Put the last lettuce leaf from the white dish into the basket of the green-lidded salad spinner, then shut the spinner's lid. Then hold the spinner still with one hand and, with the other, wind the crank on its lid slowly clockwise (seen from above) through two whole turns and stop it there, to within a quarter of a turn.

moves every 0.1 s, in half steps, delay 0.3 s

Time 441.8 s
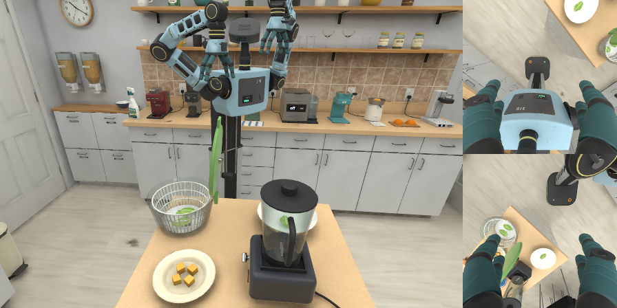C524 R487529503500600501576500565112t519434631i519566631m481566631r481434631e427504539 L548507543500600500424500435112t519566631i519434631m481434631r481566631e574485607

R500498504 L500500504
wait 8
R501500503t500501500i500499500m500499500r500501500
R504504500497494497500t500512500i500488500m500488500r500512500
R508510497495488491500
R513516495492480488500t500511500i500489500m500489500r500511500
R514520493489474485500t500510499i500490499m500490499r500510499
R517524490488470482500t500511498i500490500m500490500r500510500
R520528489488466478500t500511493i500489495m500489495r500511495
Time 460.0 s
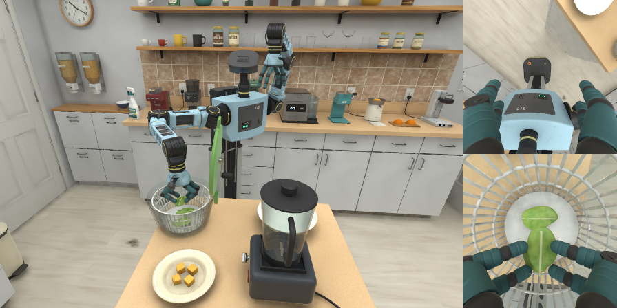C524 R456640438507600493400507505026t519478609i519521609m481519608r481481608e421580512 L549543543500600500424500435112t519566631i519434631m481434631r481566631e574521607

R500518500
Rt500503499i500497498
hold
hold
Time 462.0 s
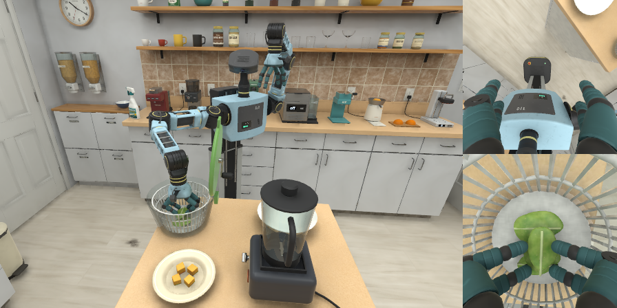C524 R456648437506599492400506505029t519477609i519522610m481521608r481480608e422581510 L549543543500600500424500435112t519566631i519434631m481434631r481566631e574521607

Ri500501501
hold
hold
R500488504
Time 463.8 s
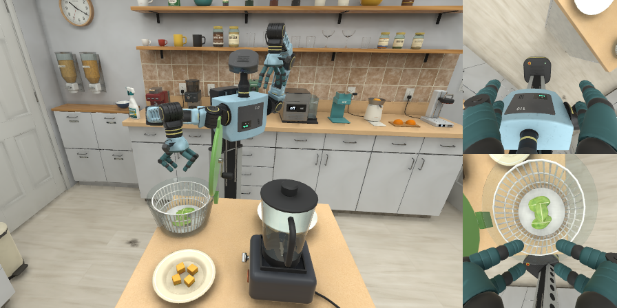C524 R454605454512598484404516521039t519473612i519528612m481527611r481473612e412576529 L549543543500600501424500435112t519566631i519434631m481434631r481566631e574520607

R540442566491536479500
R553438550492538477500
R565438536492538477500
R574436524492536477500
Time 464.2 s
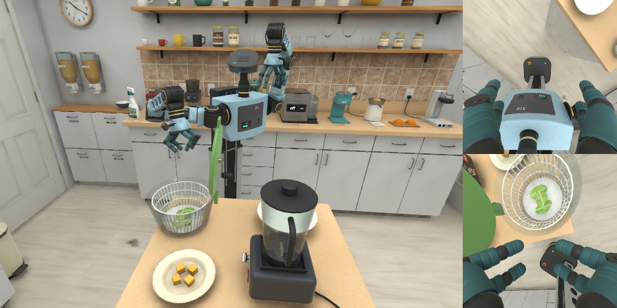C524 R458593472520594472415530542039t519473612i519528612m481527611r481473612e409577542 L548543543500600500424500435112t519566631i519434631m481434631r481566631e574520607

R583434513492536477500
R590434502491536479500e519476432
R596434492489536478500e529474413
R599438485489536478500
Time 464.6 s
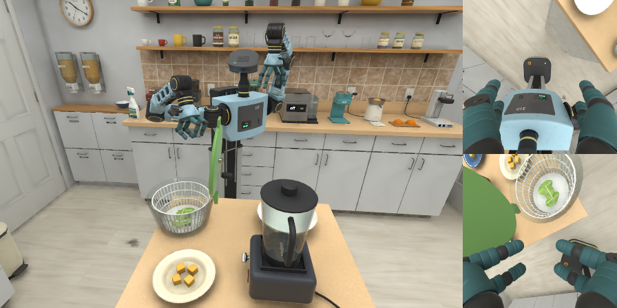C524 R468583476524590463429542556039t519473612i519528612m481527611r481473612e410574540 L548543543500600500424500435112t519566631i519434631m481434631r481566631e574520607

R600442478488536476500
R594452472488538476500e550464421
R586460464488538476500
R580470457488536478500
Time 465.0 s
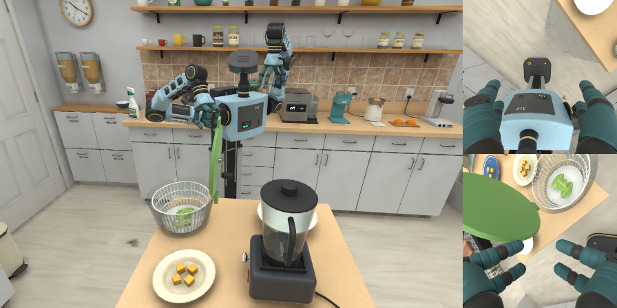C524 R484572474524585452448553568039t519473612i519528612m481527611r481473612e416569523 L548543543500600500424500435112t519566631i519434631m481434631r481566631e574521607

R572480452488536478500
R561494445488534478500
R548510440489532478500
R533520440491526481500
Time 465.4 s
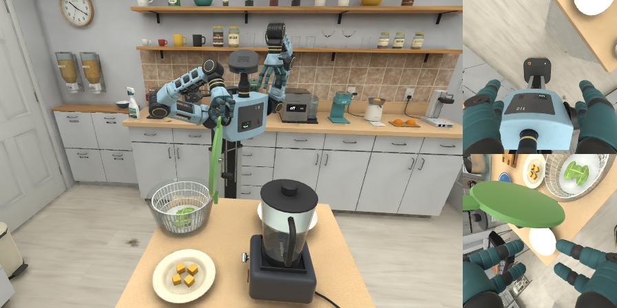C524 R499566466521578442472562573039t519473612i519528612m481527611r481473612e424556520 L548543543500600500424500435112t519566631i519434631m481434631r481566631e574521607

R520524446492522484500
R511522457492516488500
R508518469493512491500
R505512483496508494500
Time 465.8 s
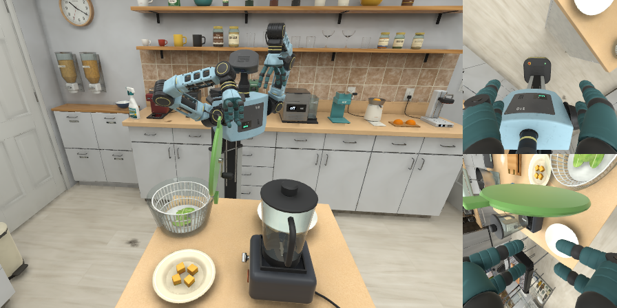C524 R507567456518573434493568573039t519473612i519528612m481527611r481473612e429549518 L549543543500600500424500435112t519566631i519434631m481434631r481566631e574521607

R503506493
hold
hold
hold
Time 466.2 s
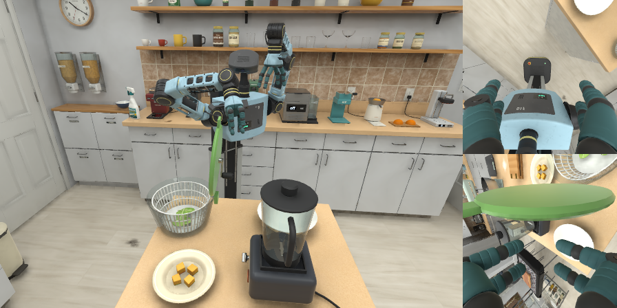C524 R508570450516570430502570571039t519473612i519528612m481527611r481473612e430549517 L548543543500600500424500435112t519566631i519434631m481434631r481566631e574521607

Rm500500501
Rt500508507i500498507m500499507r500502507
Rt500522514i500493519m500493520r500507520
Rt500537514i500489525m500490525r500510525
Rt500547504i500485521m500485521r500515521
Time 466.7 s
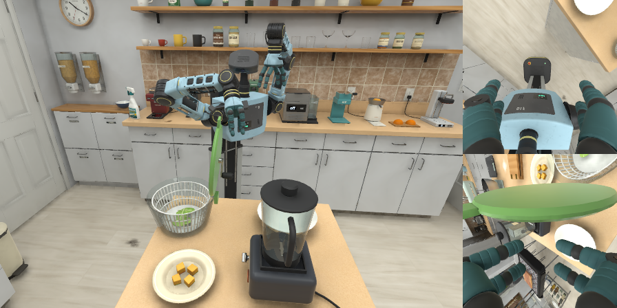C524 R508571449516570430503571571039t519473612i519528612m481527612r481473612e430549517 L548543543500600500424500435112t519566631i519434631m481434631r481566631e574521607

Rt500546491m500487511
hold
Rt500518490i500489500
Rt498506495i500485498m500497499r500503498
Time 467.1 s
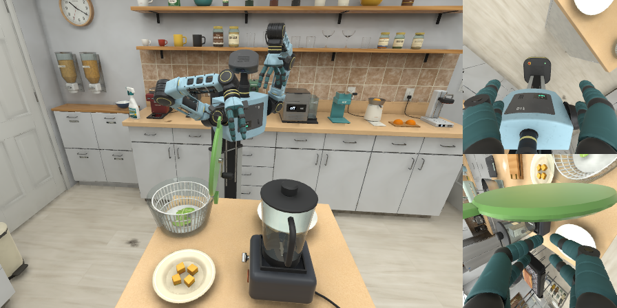C524 R508571449516570430503571571000t519511629i519521638m481519638r481481638e430549517 L549543543500600500424500435112t519566631i519434631m481434631r481566631e574521607

Rt491498498i500478490m500497491r500502491
Rt486486502i500482477m500500477r500500476
Rt486485501i500487468m500503472r500499472
Rt491486501i500490472m500504476r500500473
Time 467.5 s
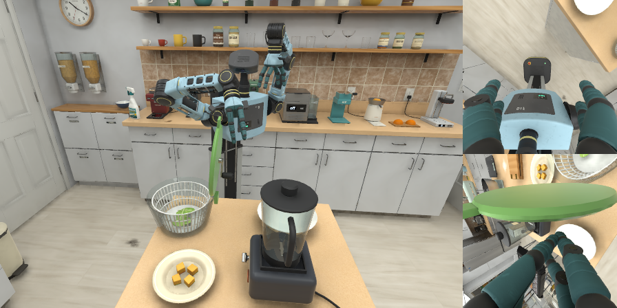C524 R508571449516570430503571571000t518519629i519529641m481511639r481489639e430549517 L549543543500600500424500435112t519566631i519434631m481434631r481566631e574521607

Ri500499484r500497486
Rt497495500i500500491
Rt498497501i500501495m500502497r500496497
R498498504t499499501i500500497m500501497r500498497
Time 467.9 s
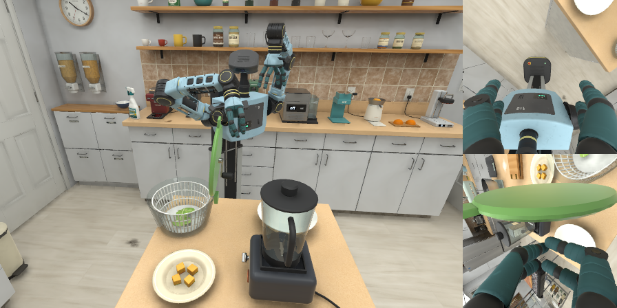C524 R508571449516570430503571571000t503502631i519513611m481512611r481490609e430549517 L549543543500600500424500435112t519566631i519434631m481434631r481566631e574521607

R491494501i500500498m500500497
R478490500
R468488500t499501500i500499499
R462486504i500499499m500500499
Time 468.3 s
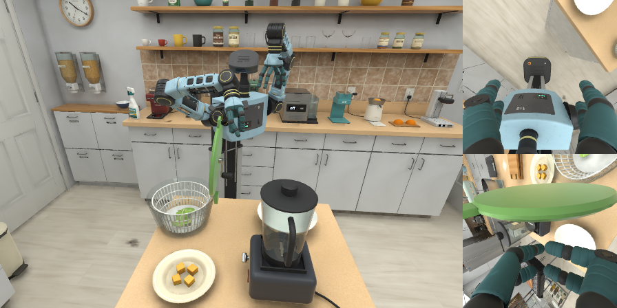C524 R508571449516570430503571571000t502499632i519514607m481513607r481487606e430549517 L549543543500600500424500435112t519566631i519434631m481434631r481566631e574521607

R459486505
R456488506501500503500
R449490503505500504500
R440490499509500504500
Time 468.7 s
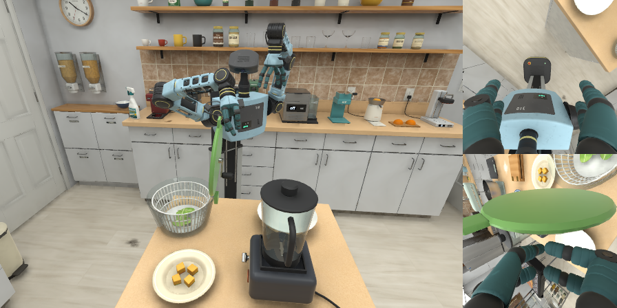C524 R502569449517570430503570571000t501500632i519513606m481512606r481487606e426554518 L548543543500600500424500435112t519566631i519434631m481434631r481566631e574521607

R427494498513498505500
R419498497516496504500
R408506497517496507500
R400514496518496508500
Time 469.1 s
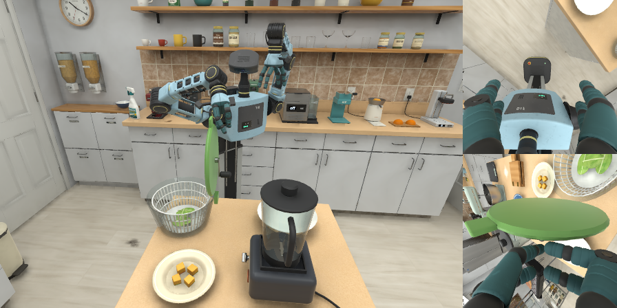C524 R491567449516573434501567574000t501500632i519513606m481512605r481487606e422560519 L549543543500600500424500435112t519566631i519434631m481434631r481566631e574521607

R396524496520496508500
R394534495521496507500
R396546496523496507500
R398556495523496507500
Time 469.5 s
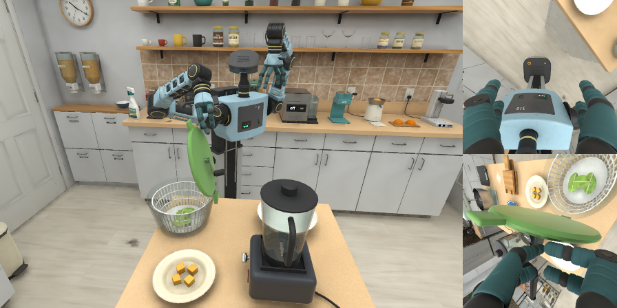C524 R477569448516579441497560580000t501500632i519513605m481512605r481487606e418565523 L548543543500600500424500435112t519566631i519434631m481434631r481566631e574521607

R405566494521496507500
R414574495521496507500
R427576494521496507500
R438576494521496507500
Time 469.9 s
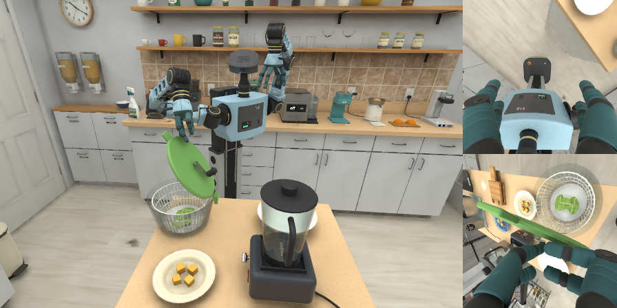C524 R459578447515587453492549587000t501500632i519513605m481512605r481487606e414567530 L548543543500600500424500435112t519566631i519434631m481434631r481566631e574521607

R448576494519496506500
R457574493517496505500
R466570493516496504500
R474566494516496504500
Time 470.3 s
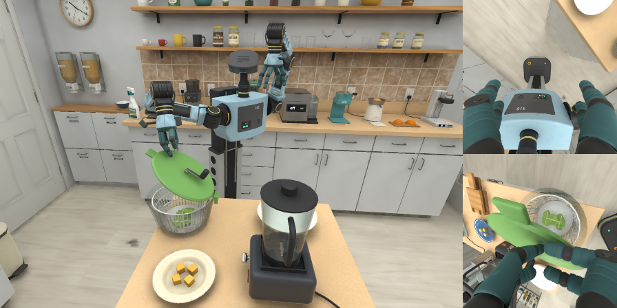C524 R445593445514593466488535593000t501501632i519513605m481512605r481487606e413568532 L548543543500600500424500435112t519566631i519434631m481434631r481566631e574521607

R483558495513496505500
R488552497511496505500
R492542499507498503500
R494534500
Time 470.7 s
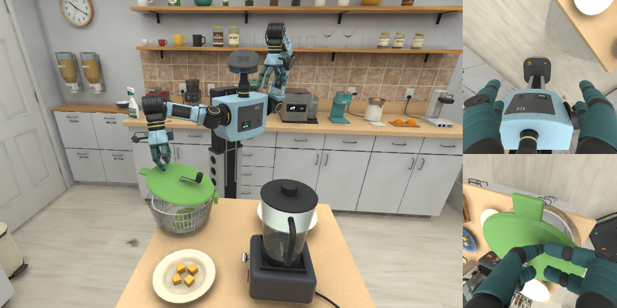C524 R440604444513596475485527595000t501500632i519513605m481512605r481487606e414569529 L548543543500600500424500435112t519566631i519434631m481434631r481566631e574521607

R497524501502500501500
R498520504
R498514504
R498510504
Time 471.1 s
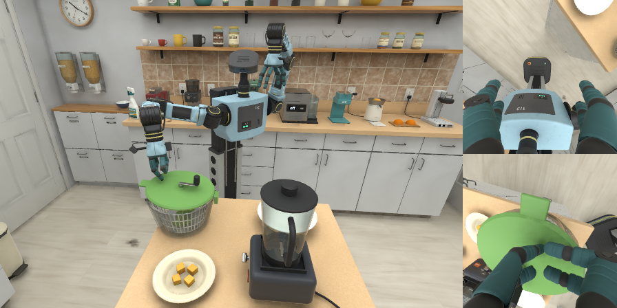C524 R438612443512597480483522596000t501500632i519513605m481512605r481487606e414570528 L549543543500600500424500435112t519566631i519434631m481434631r481566631e574521607

R499506502
R501504503
R501504503
R500504504
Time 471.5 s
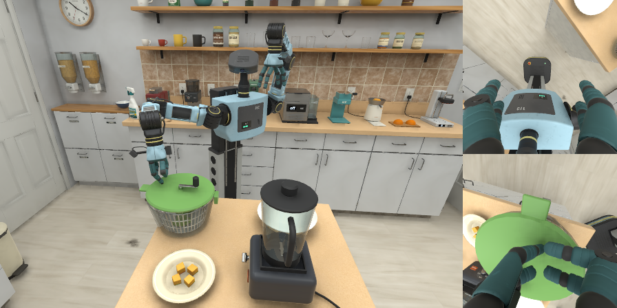C524 R438615443512597480483522596000t501500632i519513605m481512605r481487606e414570528 L549543543500600500424500435112t519566631i519434631m481434631r481566631e574521607

hold
R500502504
R501502503
R501504503
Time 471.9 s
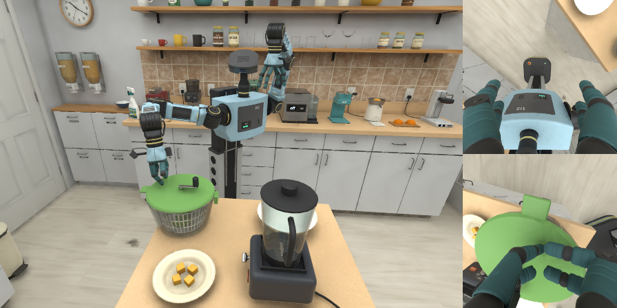C524 R438616443512597480483522596000t501500632i519513605m481512605r481487606e414570529 L549543543500600500424500435112t519566631i519434631m481434631r481566631e574521607

hold
hold
hold
R499490502
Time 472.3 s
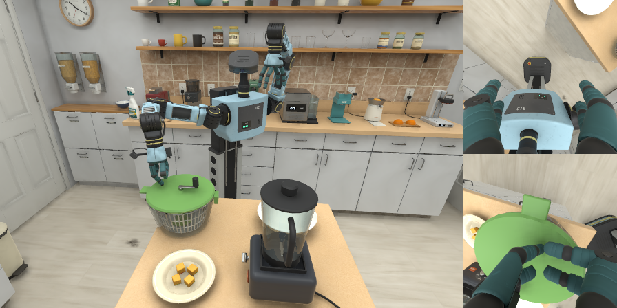C524 R438616443512597480483522596000t501500632i519513605m481512605r481487606e414570529 L549543543500600500424500435112t519566631i519434631m481434631r481566631e574521607

R496478498t500500501
R489468489
R481468479e507514473
R467478465e512518461
R455490451t500500499
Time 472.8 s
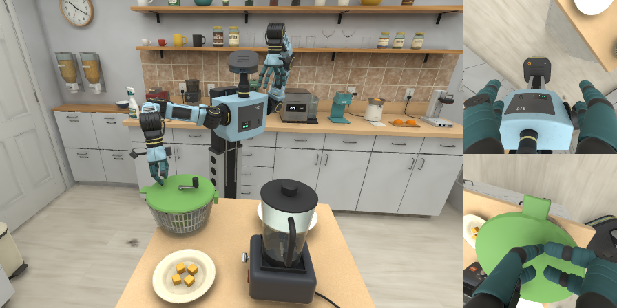C524 R437614443512597480483522596000t501500633i519513605m481512605r481487606e414570528 L548543543500600500424500435112t519566631i519434631m481434631r481566631e574521607

R447498439
R443504433
R448518442
R460532455
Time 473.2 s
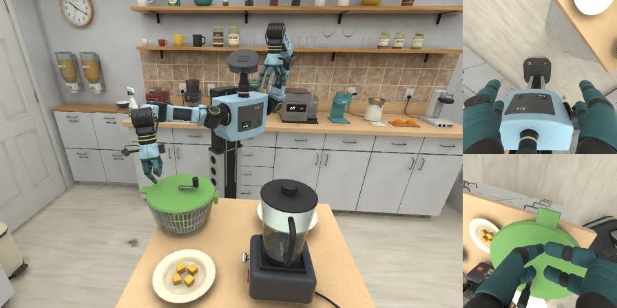C524 R431611436512597480483521596000t501501632i519513605m481512605r481487606e417573520 L549543543500600500424500435112t519566631i519434631m481434631r481566631e575520607

R481540477
R500540494
R517528507
R525512513
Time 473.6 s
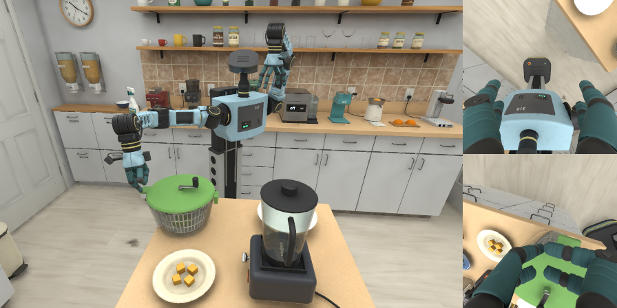C524 R423615425513597481483521596000t501500632i519513605m481512605r481487606e422577511 L549543543500600500424500435112t519566631i519434631m481434631r481566631e575520607

R525502513
R518498509
R510498506
hold
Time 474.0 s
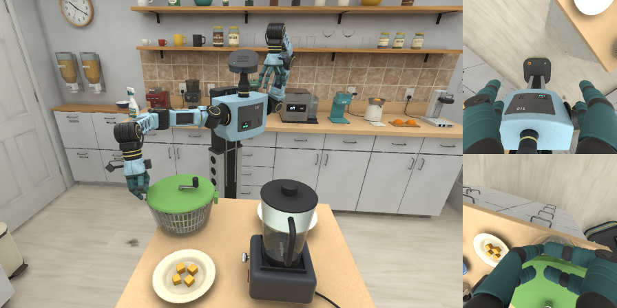C524 R426620426512597480483522596000t501500632i519513605m481512605r481487606e420576513 L548543543500600500424500435112t519566631i519434631m481434631r481566631e575520607

hold
hold
R508498506t498501500
R514498508
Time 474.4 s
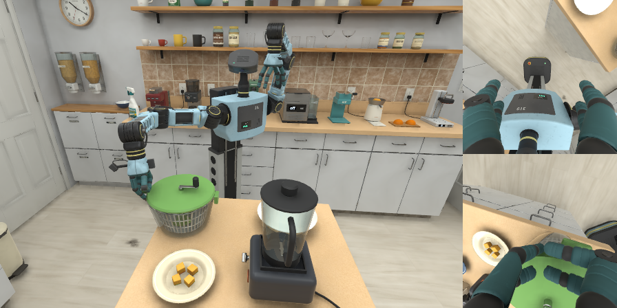C524 R427620426511597480483522596000t502500632i519513605m481512605r481487606e420576514 L548543543500600500424500435112t519566631i519434631m481434631r481566631e575520607

R520498508
R524498510t498500499
R528498511
R533498514
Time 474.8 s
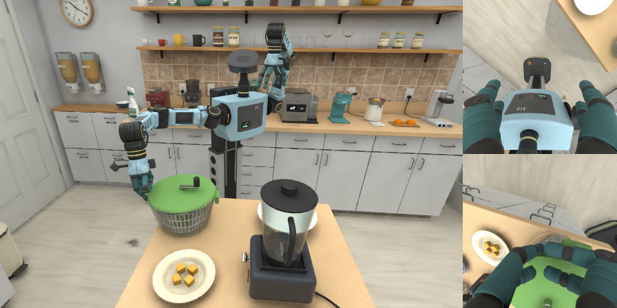C524 R429620427511597480483522596000t501500633i519513605m481512605r481487606e420575514 L548543543500600500424500435112t519566631i519434631m481434631r481566631e575520607

R539498516
R544498518 L501502503
R548498520 L500510494496506500500e508504492
R552498521 L499524480489510500500e522508488
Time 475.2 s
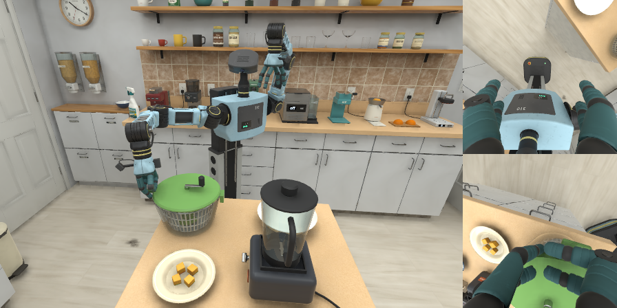C524 R434620428511597480483522596000t501500633i519513605m481512605r481487606e419574516 L548543543500600500424500435112t519566631i519434631m481434631r481566631e575520607

R554498520t499501499 L498538467485518500500e537512483
R556498521 L498548458480522501500e539514484
R557498519 L497556449476528501500
R554496520 L496564442471530501500e540516486
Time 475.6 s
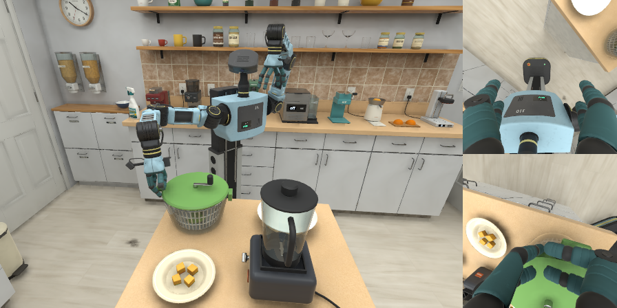C524 R441620431511597480483522596000t501500633i519513605m481512605r481487606e419573517 L548545540500600497421498438112t519566631i519434631m481434631r481566631e578522606

R553496519 L493566439470532500500e545520480
R552498521 L491568438469534502500e543522479
R548498520t499501499 L489568437469534502500
R544498518 L488566439469534502500
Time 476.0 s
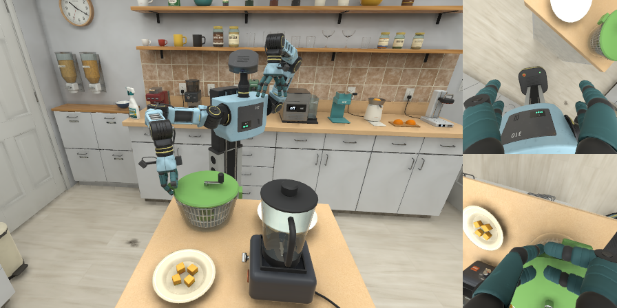C524 R451620434511597480483522596000t501500632i519513605m481512605r481487606e419573517 L547556530498599484412491453112t519566631i519434631m481434631r481566631e585524603

R539498516 L486566440467534502500
R533498514 L484566439468534500500
R528498511 L483564441467534502500
R520498510t499500499 L483564441469532502500
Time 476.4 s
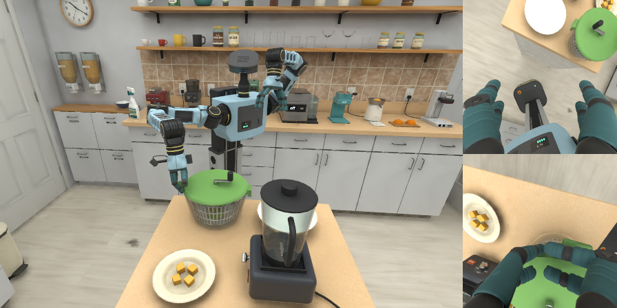C524 R459620437511597480483522596000t501501632i519513605m481512605r481487606e419573516 L545568518492594467405483474112t519566631i519434631m481434631r481566631e591528599

R508496506 L481562442469532502500
R497492503500498500500 L479562441470534500500
R489488500500494500500 L476562443470534500500
R487482499500488500500t499499500 L475562444467534502500
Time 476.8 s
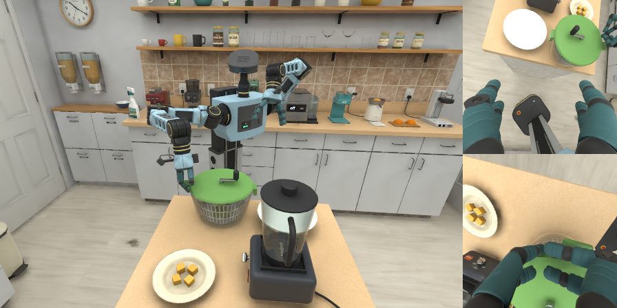C524 R463620438511597480483522596000t501501632i519513605m481512605r481487606e419574516 L542579506484587453402480497112t519566631i519434631m481434631r481566631e596533594

R491478501498480499500 L473562446467534502500
R496474500497472501500t500499501 L471560445469534502500e502540458
R499470502497466503500 L469558444470532500500e500546452
R501466503497462503500e505512489 L469558444470532500500e499556450
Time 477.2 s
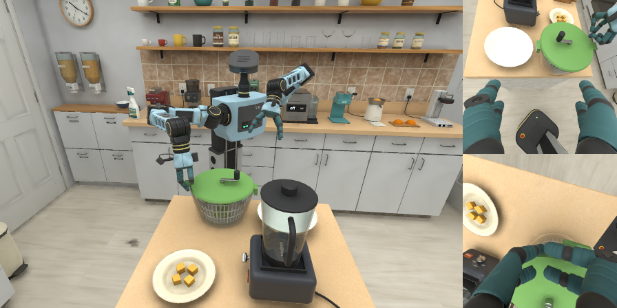C524 R462618438512597481479522595000t501501632i519513605m481512605r481487606e419574516 L537590495473577443404482521112t519566631i519434631m481434631r481566631e598540588

R502462505497460501500 L469560444470532500500e502568447
R508460508497460501500 L468558446469532502500e502578447
R529452514499464502500 L469552450470530500500e501582451
R552446521499472502500 L469546455471528501500e500586457
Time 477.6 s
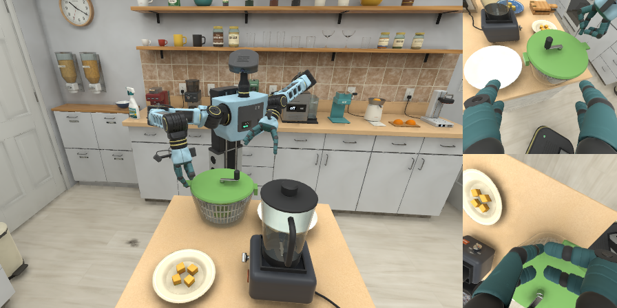C524 R462612437516597482456523587000t501500633i519513605m481512605r481487606e420575515 L530601484459565436412488545112t519566631i519434631m481434631r481566631e598549579

R565448525499482502500 L474538463478524502500
R565456525 L480532470482518501500
R556466521 L487522479487512501500
R543476517 L490514487489508500500
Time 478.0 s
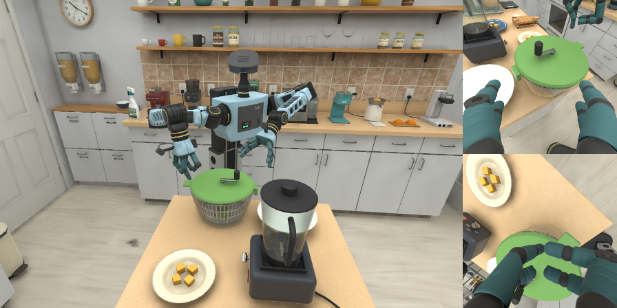C524 R469603440518597484441523577000t501500633i519513605m481512605r481487606e422577510 L524610475447554435421496561112t519566631i519434631m481434631r481566631e599564571

R523484512 L493508495
hold
R502496505
hold
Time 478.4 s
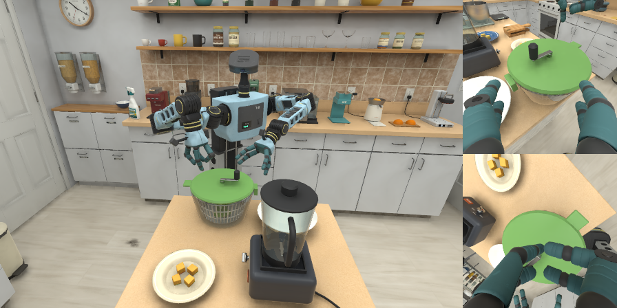C524 R477599442518597484440523577000t501500633i519513605m481512605r481487606e426580506 L522613472443550436425499566112t519566631i519434631m481434631r481566631e598572568

hold
hold
hold
L501496507
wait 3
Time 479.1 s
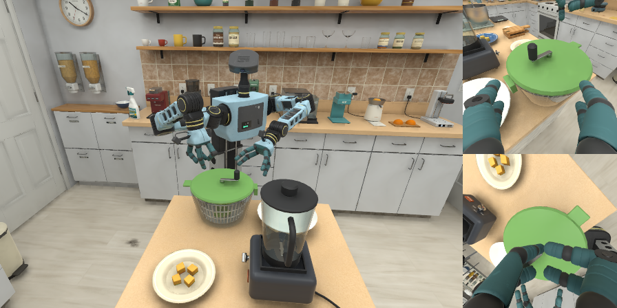C524 R477598443518597485440523577000t501500633i519513605m481512605r481487606e426580505 L522613471442550435425500566112t519566631i519434631m481434631r481566631e598572568

hold
R515500511 L487506501501502498500
R531498519 L475514498503502497500
R551498528 L462522497503500497500
R565498536 L457526495503500497500
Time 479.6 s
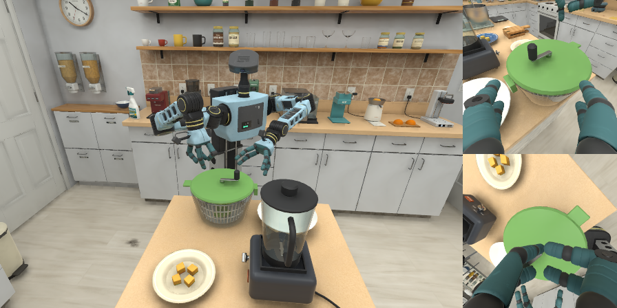C524 R477598443518597485440523577000t501500633i519513605m481512605r481487606e426581505 L522613472443550435425500566112t519566631i519434631m481434631r481566631e598571568

R584498543 L458526496503500497500
R596500550 L466524494503500497500
R596504550 L474518496
R587514547 L481514494501498498500
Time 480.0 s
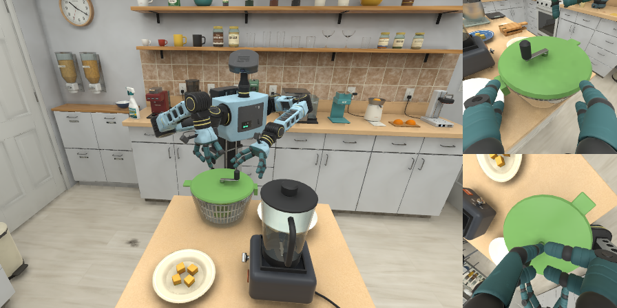C524 R486599447518597484440523577000t501500633i519513605m481512605r481487606e430583502 L515617470443553437426500567112t519566631i519434631m481434631r481566631e592573565

R560530533 L487510495
R535542521 L490506498
R513542512
R502530505
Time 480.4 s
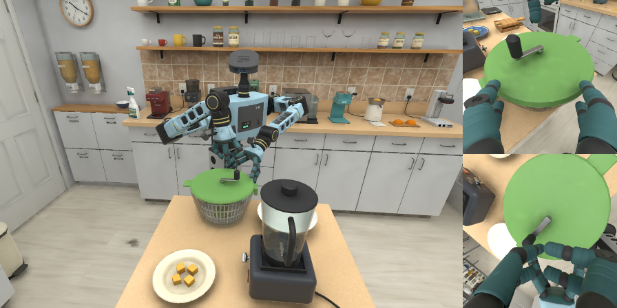C524 R503600455517597484440523577000t501500633i519513605m481512605r481487606e437588496 L511621469444554438425499567112t519566631i519434631m481434631r481566631e587574563

R500516504
hold
hold
R499498502
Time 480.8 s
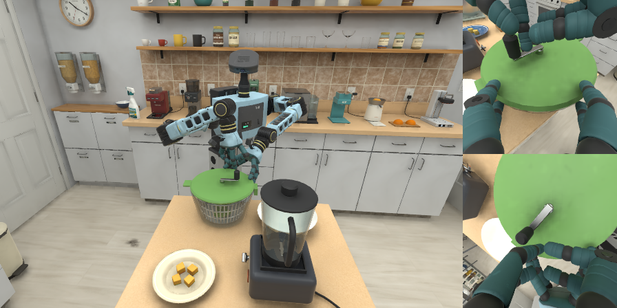C524 R505607457518597484440523577000t501500633i519513605m481512605r481487606e435588497 L510621468444555437425500566112t519566631i519434631m481433631r481566631e586575563

hold
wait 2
L501502503m500501500
L501506503497500501500
L498510504494500504500
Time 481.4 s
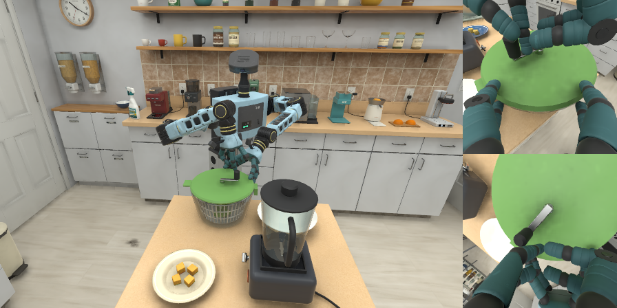C524 R505607456518597485440523577000t501500633i519513605m481512605r481487606e435588497 L510621468444555437425500566112t519566631i519434631m481433631r481566631e586575563

L498514504491500507500m500501501
L498516504489502511500
L499514502489500511500
L499512502492500510500
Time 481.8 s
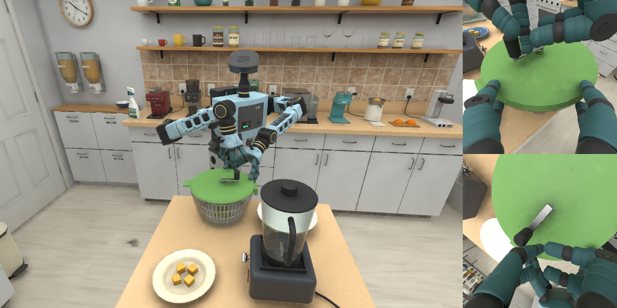C524 R505607457518597484440523577000t501500633i519513605m481512605r481487606e435587497 L510622468443551436425500566112t519566631i519433631m481434631r481566631e587575563

L497510501495500507500t498500500
L497508503498500506500
Li500501500m500503501
Lt498499500
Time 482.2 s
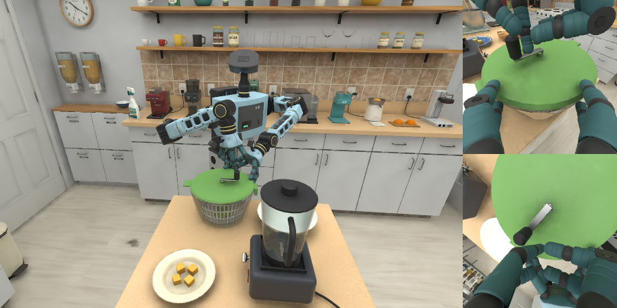C524 R505607457518597484440523577000t501500633i519513605m481512605r481487606e435588497 L510623468440543432425501566112t520567631i519434631m481433631r481566631e587575563

Lm500504501
Lt498498501
hold
Li500499500
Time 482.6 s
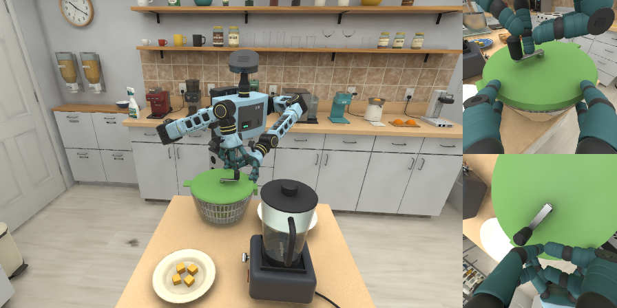C524 R505607457518597484440523577000t501500633i519513605m481512605r481487606e435588497 L510622468440542432425500566112t519567630i519435631m481433630r481566631e586573563

R499500497 L496510505
R501500492 Lm500504502
R503500486 Lt498497501m500505502
R507500479 Li500499500
R507500473
R505500467 Lm500506502
